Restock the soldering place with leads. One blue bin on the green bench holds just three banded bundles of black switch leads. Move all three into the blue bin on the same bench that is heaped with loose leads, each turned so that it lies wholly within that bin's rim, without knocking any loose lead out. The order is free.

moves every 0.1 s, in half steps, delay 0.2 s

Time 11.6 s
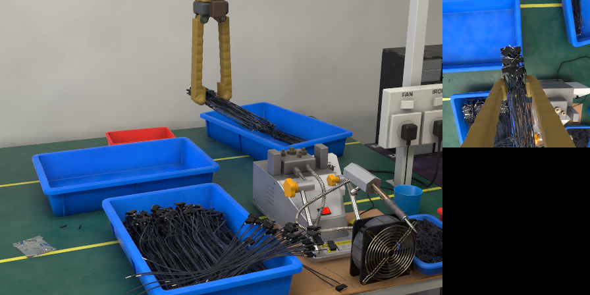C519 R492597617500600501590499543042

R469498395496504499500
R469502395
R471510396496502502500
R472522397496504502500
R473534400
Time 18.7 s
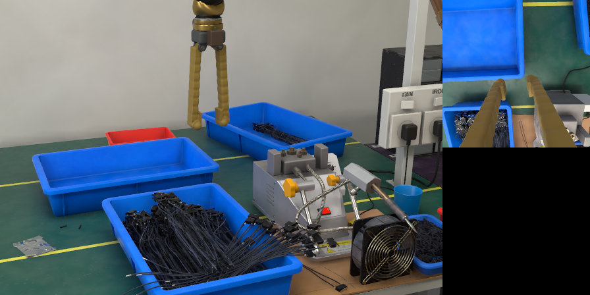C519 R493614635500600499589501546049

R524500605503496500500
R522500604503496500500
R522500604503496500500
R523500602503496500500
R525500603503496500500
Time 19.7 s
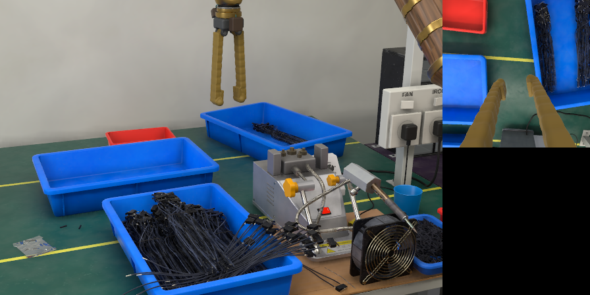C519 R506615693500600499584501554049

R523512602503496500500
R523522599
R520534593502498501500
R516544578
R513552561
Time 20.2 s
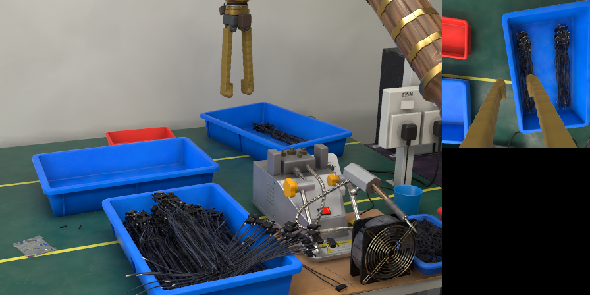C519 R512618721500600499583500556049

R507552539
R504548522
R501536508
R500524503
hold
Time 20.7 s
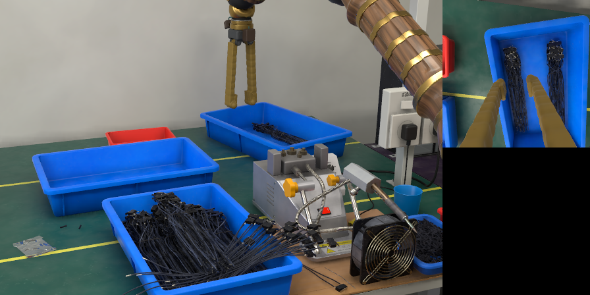C519 R514631733500600499583501556049

R500502500
hold
hold
R502512501500500500509
R505528503
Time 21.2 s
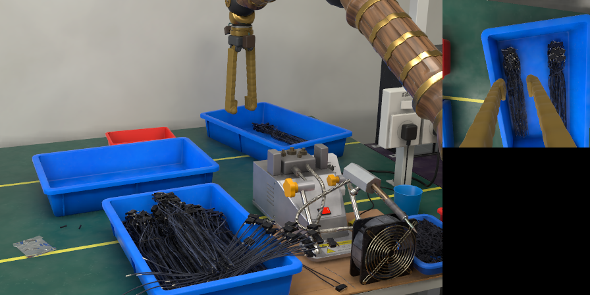C519 R514633733500600500583500556049

R505546503
R505556503
R504562501
R502560501
R500546500
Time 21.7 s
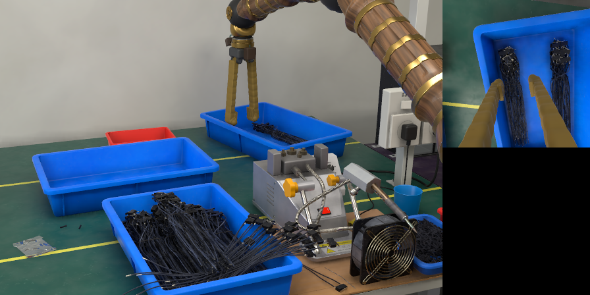C519 R516646734500600499583500556058

R500534500
R500524500
R500520500
R505510503
R510504507
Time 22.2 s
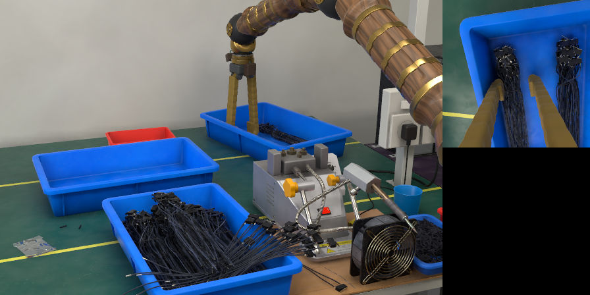C519 R515655734500600499583500556058

R513498509
R514498508
R509492504
R502486501
R493486495501504498500
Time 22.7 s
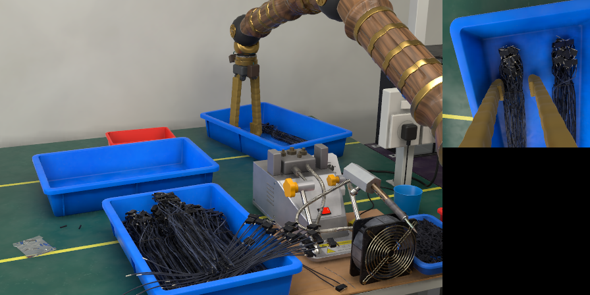C519 R518656736500600499583500556058

R487494491501506498500
R485502490500506500500
R490508493500506500500
R497512498
R498516499
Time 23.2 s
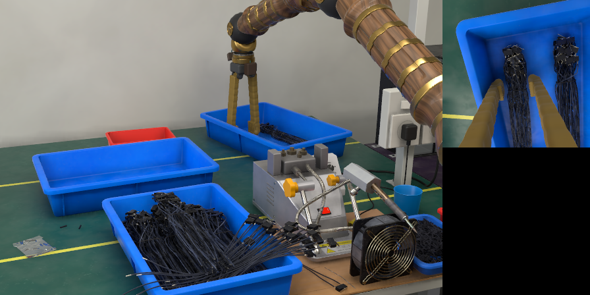C519 R516655734500600500585500553058

R500516500
R500512500
hold
hold
R500500500
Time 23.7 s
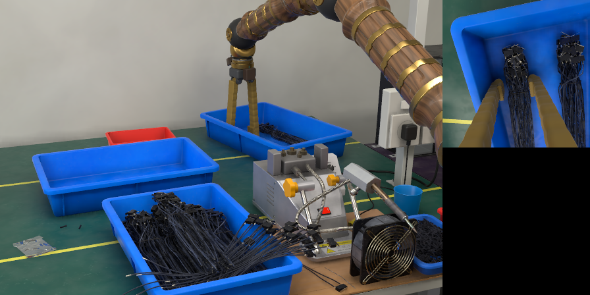C519 R516658734500600500585500552058

hold
R500500500500500500460
R500500500500500500460
R500500500500500500460
hold
R500500500500500500460
R502500501500500500460
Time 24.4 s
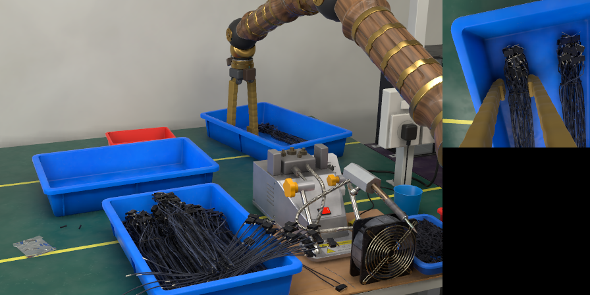C519 R515658734500600500585500552049

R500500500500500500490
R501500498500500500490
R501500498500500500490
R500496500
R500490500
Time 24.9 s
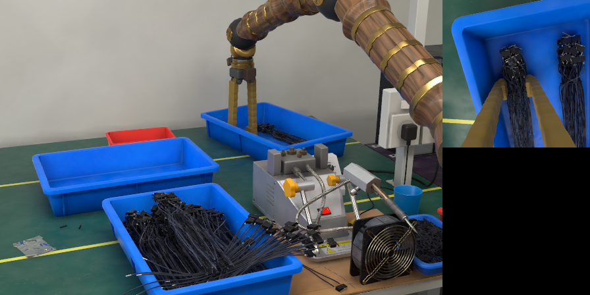C519 R516658734500600500585500552042

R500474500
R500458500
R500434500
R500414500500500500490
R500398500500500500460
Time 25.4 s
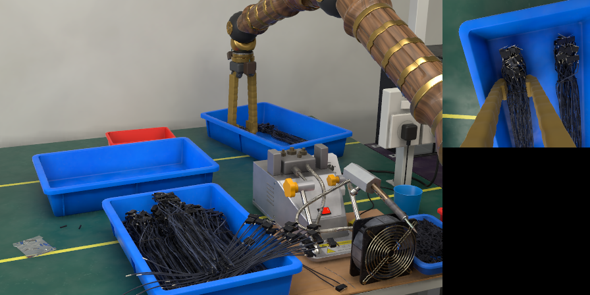C519 R516649734500600500585500552044

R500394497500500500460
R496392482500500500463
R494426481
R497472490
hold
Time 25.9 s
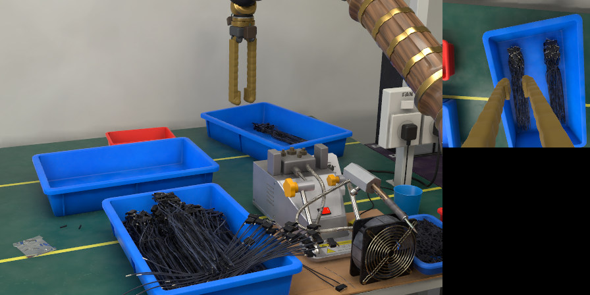C519 R515623731500600501585500552020

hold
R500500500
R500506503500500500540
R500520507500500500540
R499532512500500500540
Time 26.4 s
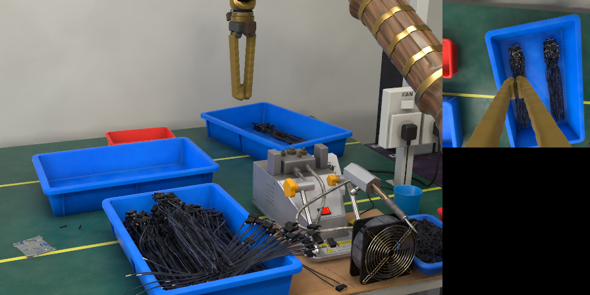C519 R515623732500600501585500552000

R500538514500500500540
R499536512500500500540
R499528509500498500540
R500514507500498500532
hold
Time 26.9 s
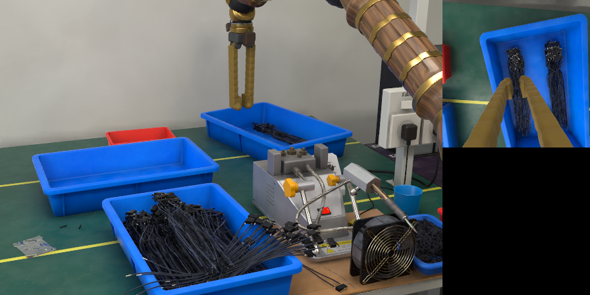C519 R515632735500600500585500553025

hold
hold
hold
R502518497
R503538495
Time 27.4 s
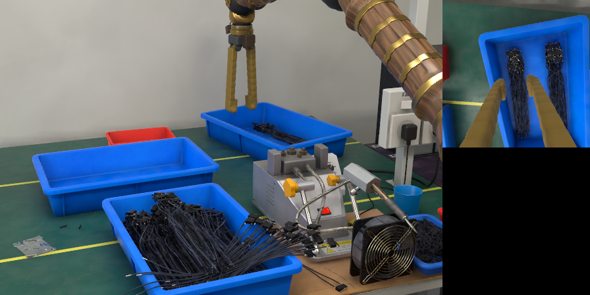C519 R515633735500600500585500553049

R503558495500502500500
R503568495
R502568497
R501558498
R500542500
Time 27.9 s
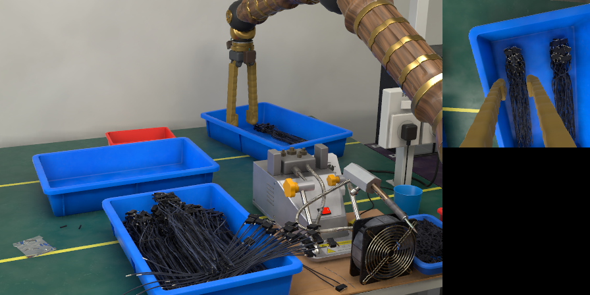C519 R515649734500600500585500552049

R501530498
R500524500
R500522500
R500512500
hold
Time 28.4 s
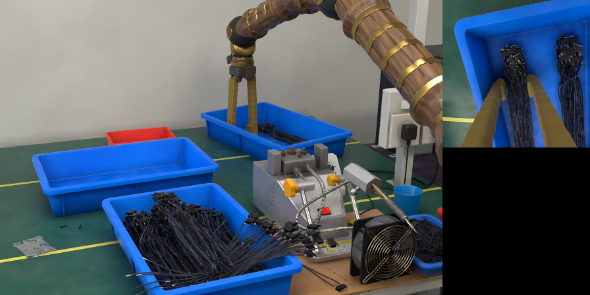C519 R516658734500600500585500552049

R500500500
hold
R500500500500500500460
R500500500500500500460
R500500500500500500460
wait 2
R500500500500500500490
R500500500500500500490
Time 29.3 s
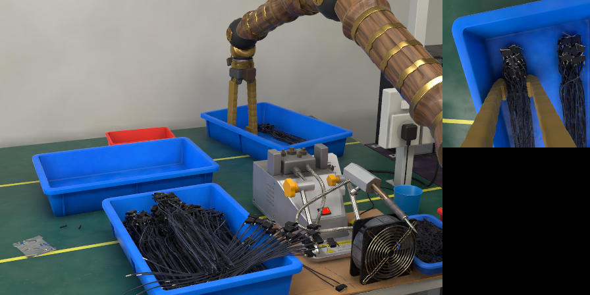C519 R515658734500600500585500552044

R500500500500500500490
R500500500500500500490
R500496500
R500490500
R500474500
R501458498
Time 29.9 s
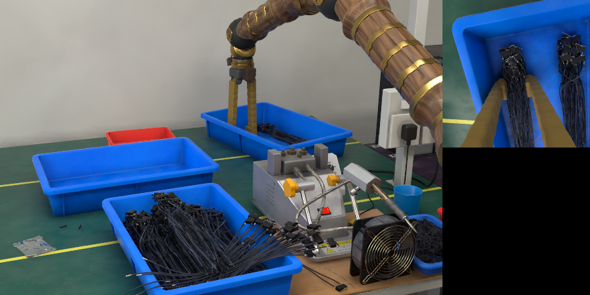C519 R515658734500600500585500552042

R501434498
R500412500
R499396502
R500394497498500499500
R496392482
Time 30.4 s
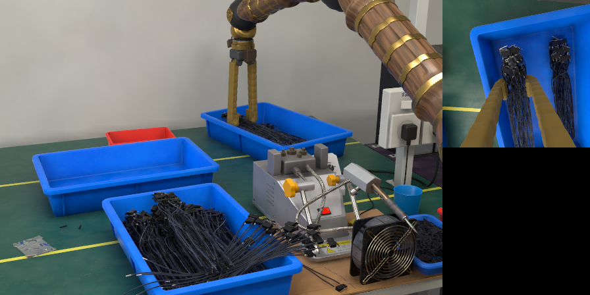C519 R515638734500600500585500552042

R489394467
R484402450
R480412435498502499500
R474424423
R472436414498502499500
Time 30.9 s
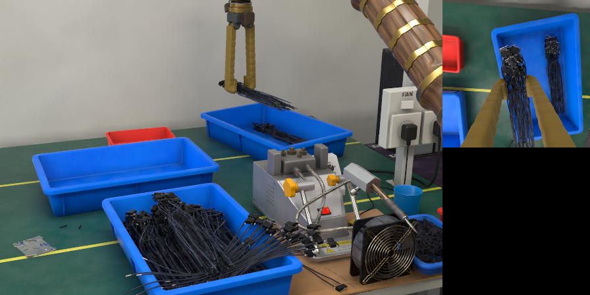C519 R513613725500600501585500552042

R472448404
R470460400497504500500
R470472398
R466478395497502500500
R467486394496502499500
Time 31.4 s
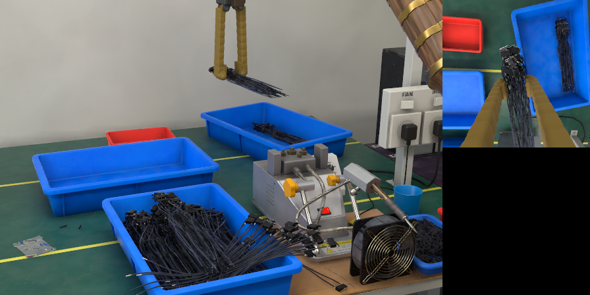C519 R505599700500600501587499550042

R467492394496504499500
R469496395
R467496394497502500500
R467498394497502500500
R467498394497504500500
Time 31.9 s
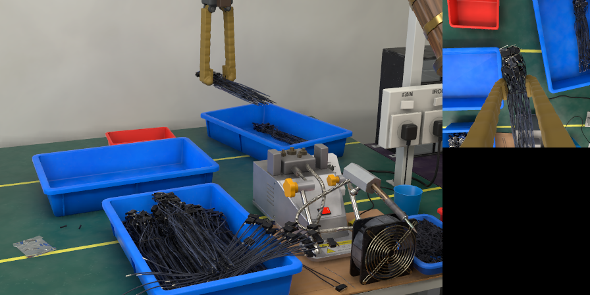C519 R495597668500600501588499547042

R467498394
R467498394497502500500
R467498394
R467498394496502499500
R467498394496504499500
